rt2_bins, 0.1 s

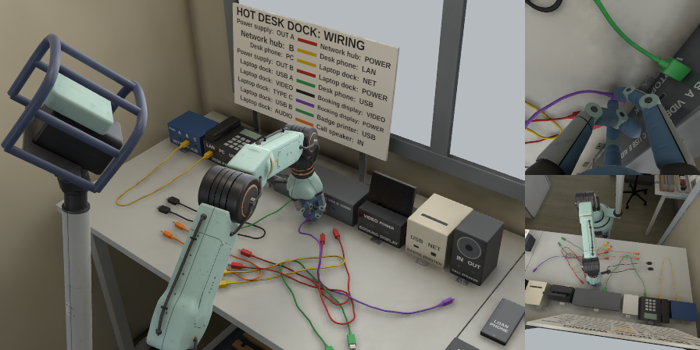R 606 133 27, 7 -1 -100, 99 -8 7, 20, tips 0 28 102, 11 5 147, -12 7 148. Base. Camera -488 -768 1179, 59 57 -58, 66 -75 -7

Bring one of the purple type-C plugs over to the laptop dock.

0 129 128 127 129 129 130 246 128 128 128 128 128 128 128 128 128 128 128 128
